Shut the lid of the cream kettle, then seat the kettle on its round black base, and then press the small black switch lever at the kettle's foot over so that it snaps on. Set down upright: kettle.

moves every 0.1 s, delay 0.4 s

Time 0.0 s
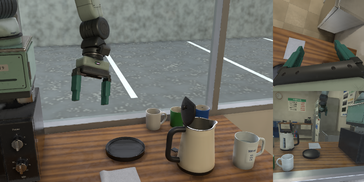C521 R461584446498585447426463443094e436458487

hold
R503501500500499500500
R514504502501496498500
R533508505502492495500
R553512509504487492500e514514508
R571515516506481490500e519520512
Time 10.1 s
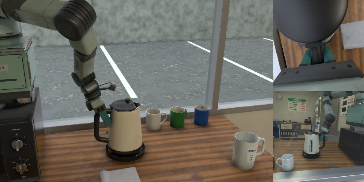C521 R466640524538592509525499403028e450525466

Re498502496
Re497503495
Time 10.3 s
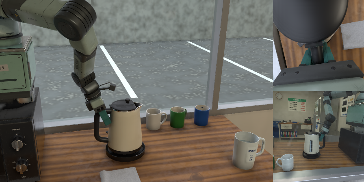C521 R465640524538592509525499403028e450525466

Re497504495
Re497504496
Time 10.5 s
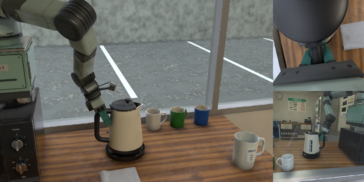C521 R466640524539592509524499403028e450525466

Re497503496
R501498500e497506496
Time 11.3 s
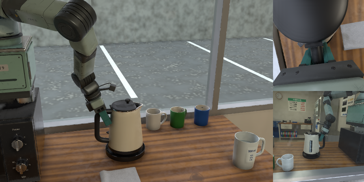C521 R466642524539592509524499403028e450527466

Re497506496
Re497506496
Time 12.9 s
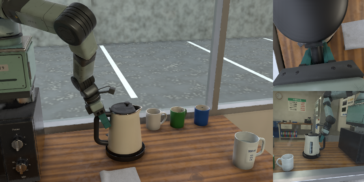C521 R465644524539592509524499403028e449529466

hold
hold
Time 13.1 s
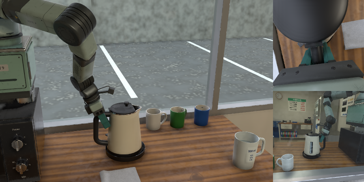C521 R465644524539592509524499403028e449528466

hold
hold
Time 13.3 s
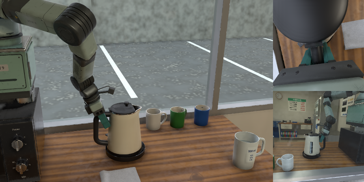C521 R465644524538592509524499403028e450528466

hold
R498496499
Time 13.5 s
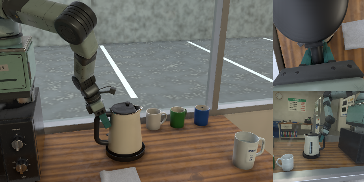C521 R465644524538592509525499403040e450528466

R496488499
R492477498
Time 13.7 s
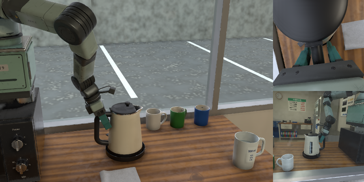C521 R465644524539592509525499403050e450528466

R486466497
R483458498e496467491
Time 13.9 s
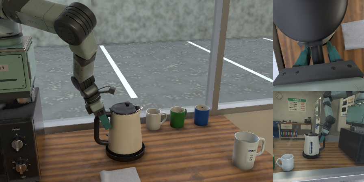C521 R465644524539592509525499403050e450528466

R481454501e496466494
R485469513499500499500e503483506
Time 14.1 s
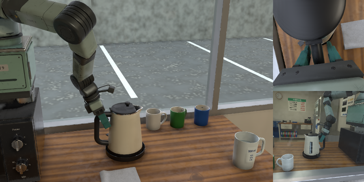C521 R464640524539592509524499403050e449524465

R496498530499500497500
R505520543499500496460
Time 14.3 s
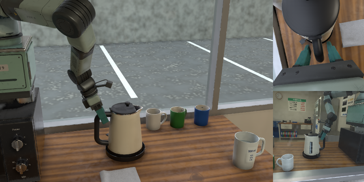C521 R461632523539592509524499403050e449517463

R509528545499500496460
R510532543500500496460e512542541
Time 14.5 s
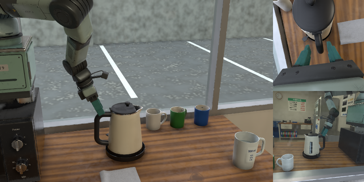C521 R457623524539592509524499403050e449512463

R510535539500500496460e507543537
R510539530500500496470e502541531
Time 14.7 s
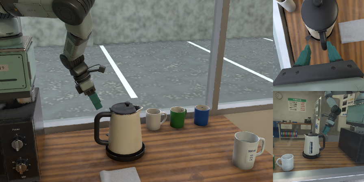C521 R457624531541591508524497403050e453519471

R511541517499500497500e497537523
R511543506500500498500
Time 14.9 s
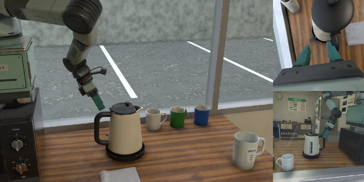C521 R459631541544590507524496403038e456528481

R510541498500500498500e496522515
R508536494e500512519
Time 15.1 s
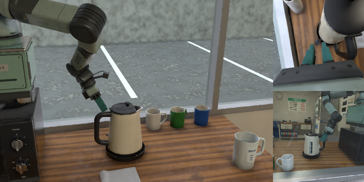C521 R461639549546588507524495403009e457536488

R506526494e502504519
R504516495e501501513
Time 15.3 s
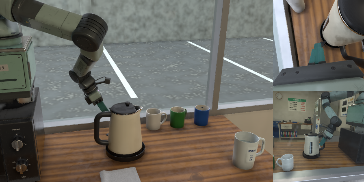C521 R463648552548587506524494403000e456543491

R502507497e501500506
hold
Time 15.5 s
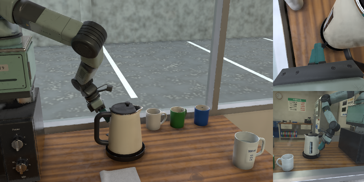C521 R465656551549587506524494403000e455547495

hold
hold
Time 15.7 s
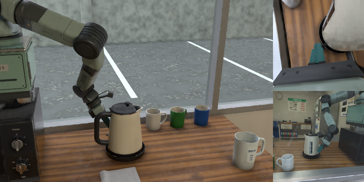C521 R467661550549587506524494403000e456547498

hold
hold
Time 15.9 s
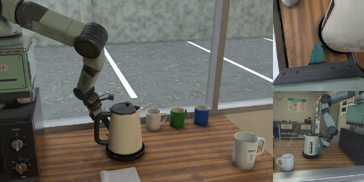C521 R467662549549587506524494403000e456547499

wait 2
R499506500
R499513500
R499514501e499506514
R500512500e503499524
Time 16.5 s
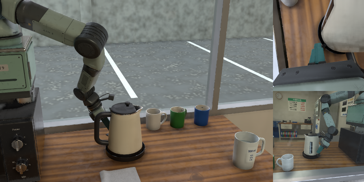C521 R467662549549587506524494403000e456547499

R500510500e503495526
R500508500e502496523
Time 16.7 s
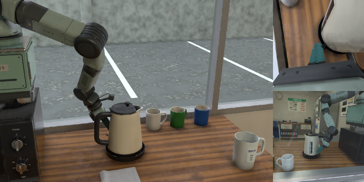C521 R467664549549587506524494403000e455549499

R500504500e501498514
R500500500
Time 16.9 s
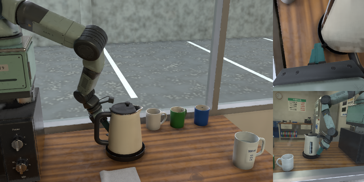C521 R467667550549587507524494403000e456549504

R499490500
R499479501
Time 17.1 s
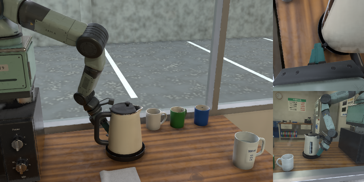C521 R467669549549587507524494403000e456548509

R497466502
R495458502
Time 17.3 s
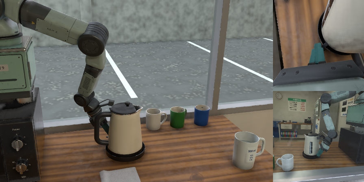C521 R467670549549587507524494403000e456547510

R491452501e508462494
R487449501e506461493
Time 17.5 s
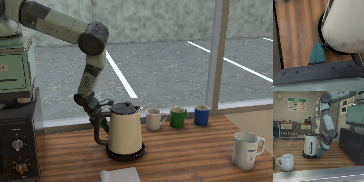C521 R466667549549587507524494403000e458544510

R483447501e504460496
R483449501500500500540e503460499
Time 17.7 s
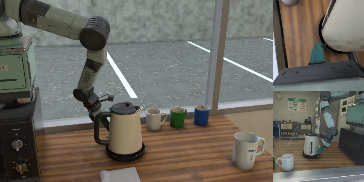C521 R466659550549587507524494403000e460536510

R484454500500500500540e501464499
R485459500500500500540e499467500
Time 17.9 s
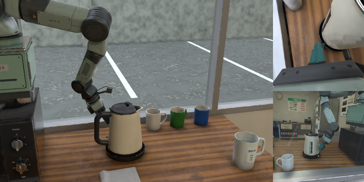C521 R463649550549587507524494403000e461528508

R488469501500500500540e499475501
R492477501500500500540e499482501
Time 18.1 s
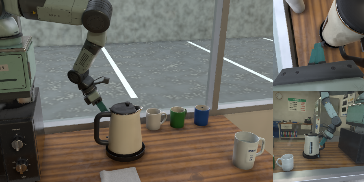C521 R460637550549587507524494403000e462519508

R496488500500500500540
R499496500500500500540
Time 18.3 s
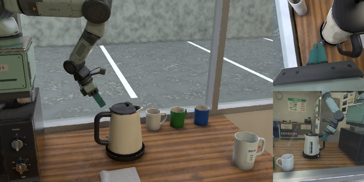C521 R456628550549587507524494403018e461512508

hold
hold
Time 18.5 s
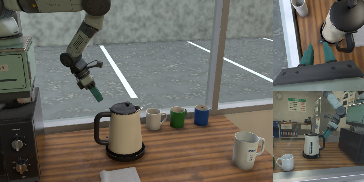C521 R454622550550587507524494403047e461508508

hold
hold
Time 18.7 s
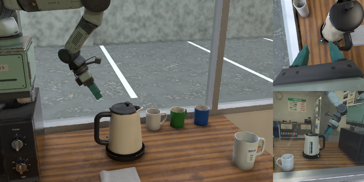C521 R453620550549587507524494403075e461507508

hold
hold
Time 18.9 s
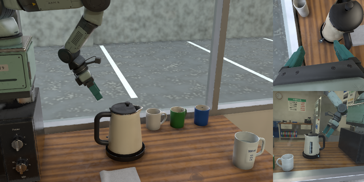C521 R453620550549587507524494403094e461507508

hold
hold
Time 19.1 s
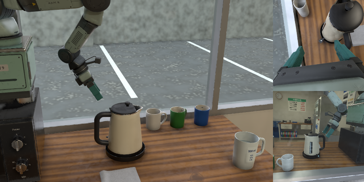C521 R453620550549587507524494403094e461507508

hold
hold
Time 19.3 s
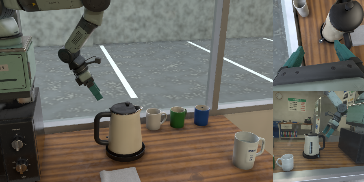C521 R453620550550587507524494403094e461507508

hold
hold
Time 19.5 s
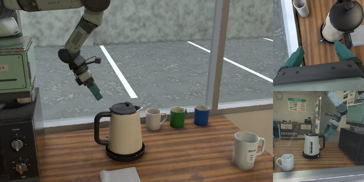C521 R453620550550587507524494403094e461507508

hold
hold
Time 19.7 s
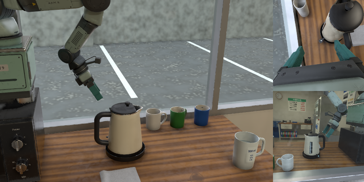C521 R453620550550587507524494403094e461507508

done
